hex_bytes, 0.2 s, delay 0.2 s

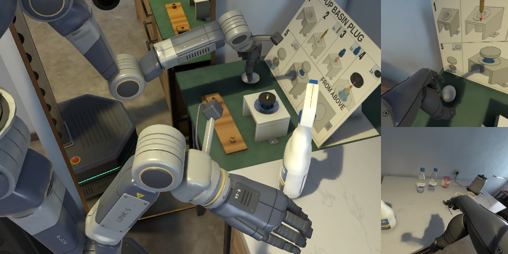R 107 595 353, 27 93 25, 89 -14 -44, 96, tips 15 -12 123, 21 106 124, 4 106 125, -13 107 122, -28 104 102. L 160 797 972, 9 99 -4, -35 -1 -94, 48, tips 15 -4 124, 15 -90 126, 6 -43 74, -10 -40 66, -21 -39 60. Base. Camera 866, -3 73 68, 100 4 0

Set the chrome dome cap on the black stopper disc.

8008008008008008000008008008008008008008008008008008008008008008007DA7C08497F77CD7E5810800800800800800800800800800800800800800800800800800800
